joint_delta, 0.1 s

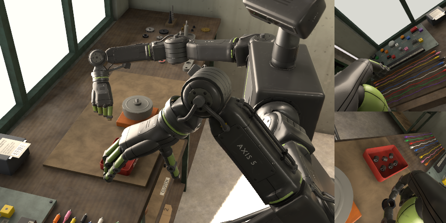R joints 76 22 -77 34 113 -89 -99, 578 -187 85, 0 -1 -100, -31 95 -1, 6, tips 18 31 107, 18 61 108, 7 45 63, -10 41 57, -22 42 52. L joints 33 101 15 106 104 -97 19, 327 441 457, 0 0 -100, -100 0 0, 96, tips 15 12 123, 21 -106 124, 4 -106 125, -13 -107 122, -28 -104 102. Torso joints 399. Base. Camera 227 951 976, 9 -80 -59, -99 -12 1

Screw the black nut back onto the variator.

R519487497472490425421494t501509495i502489494m500500500r500500500l500500499 B500500500
